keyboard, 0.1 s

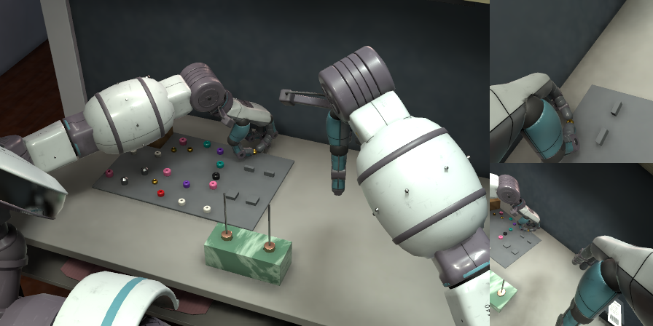R 151 765 992, 0 100 0, 26 0 96, 119, tips 21 -14 152, 30 130 154, 6 130 155. L -7 1063 1406, 1 100 1, -82 1 -57, 0, tips 24 -44 133, 27 -72 135, 9 -54 84. Base. Camera 1071, -2 61 79, 100 3 0

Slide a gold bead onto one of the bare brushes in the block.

L> d1 r12 s6 thumb 1 -1 0 middle 0 -1 -1
